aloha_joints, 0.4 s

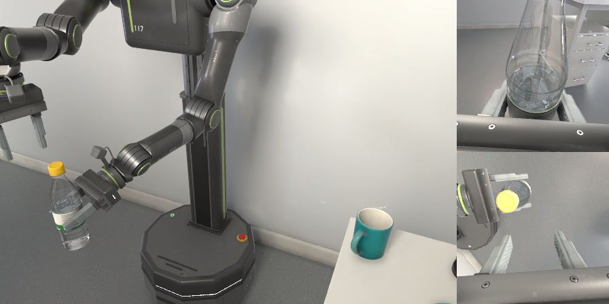R joints 78 -11 31 8 -103 136, 676 26 288, 0 0 -100, 94 -34 0, 57. L joints 17 -9 76 23 -24 -33, 677 79 119, 90 -31 -31, -32 -95 -1, 56. Torso joints 820. Camera 1107 703 673, -77 -38 -51, -43 90 -1
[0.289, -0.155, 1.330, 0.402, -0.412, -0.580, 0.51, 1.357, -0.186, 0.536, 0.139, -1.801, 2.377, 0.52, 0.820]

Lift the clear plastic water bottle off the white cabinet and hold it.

[0.393, -0.172, 1.182, 0.703, -0.465, -0.901, 0.46, 1.354, -0.186, 0.543, 0.138, -1.805, 2.378, 0.52, 0.821]
